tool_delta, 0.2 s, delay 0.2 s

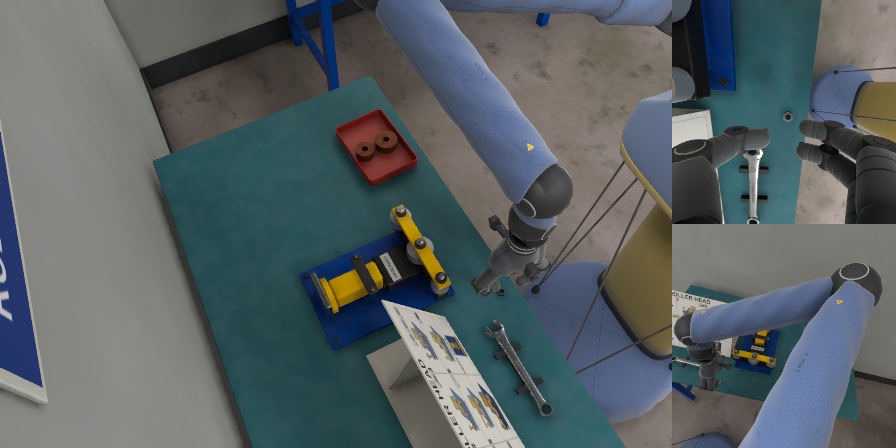R 265 1110 495, 0 100 1, 91 0 41, 32, tips 0 -28 159, 15 27 161, -15 26 160. Base. Camera 1182, -7 86 51, 100 8 0

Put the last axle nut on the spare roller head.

R497504519500499500499t500500500i500500500m500500500 B500500500
